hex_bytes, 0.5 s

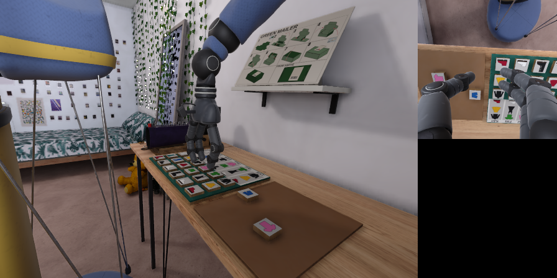R -8 190 540, 0 100 0, -53 0 85, 51, tips 0 -37 176, 15 36 178, -15 36 178. Camera 1083, 1 23 97, 100 -4 0

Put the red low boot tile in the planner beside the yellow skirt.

7F880B7FB8008007FAAA5800800800800800800800800800
